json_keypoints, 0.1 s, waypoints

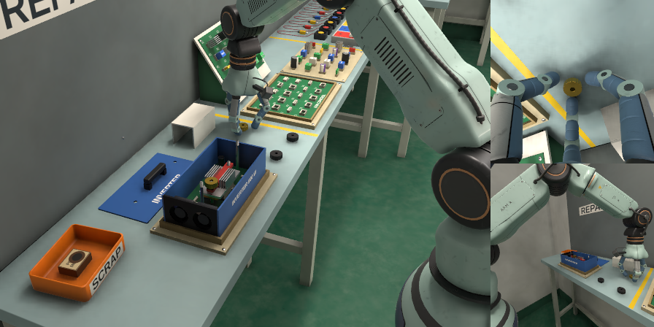R 477 -305 16, -1 0 -100, 87 50 0, 38, tips 0 -27 147, 24 14 147, -23 13 147. Base. Camera 48 700 613, 33 -77 -54, -92 -39 0
{"arm": {"points": [477.6, -305.7, 135.8, 451.4, -319.8, 15.9, 502.0, -290.7, 15.6], "thumb": [0.0, -27.1, 146.7], "index": [23.7, 13.9, 147.1], "middle": [-23.4, 13.3, 147.1]}, "base": [0.0, 0.0, 0.000]}

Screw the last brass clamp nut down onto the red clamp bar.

{"arm": {"points": [477.1, -306.1, 136.0, 456.1, -317.2, 16.0, 497.5, -293.6, 16.0], "thumb": [0.0, -22.6, 146.7], "index": [19.2, 10.9, 146.6], "middle": [-19.0, 11.3, 146.6]}, "base": [0.0, -0.1, 0.000]}
